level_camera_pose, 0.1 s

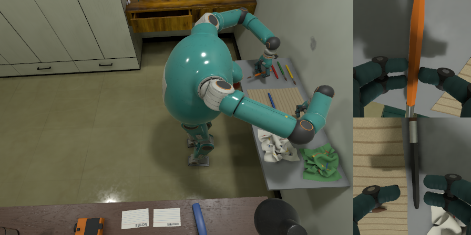R 620 955 558, 0 100 0, 4 0 -100, 26, tips 0 -22 129, 12 21 131, -12 21 131. L 497 969 918, 1 100 -2, 37 -2 -93, 10, tips 0 15 129, 12 -12 130, -12 -13 130. Base. Camera 1840, -4 85 53, 100 5 0
R655739390500600500504500400026t500500500i500500500m500500500 L624742480501600498537498407010t500500500i500500500m500500500 B500500500

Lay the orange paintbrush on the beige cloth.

Ri500500499m500500499 L625742474501600499548498412000t500497499i500503499m500502500
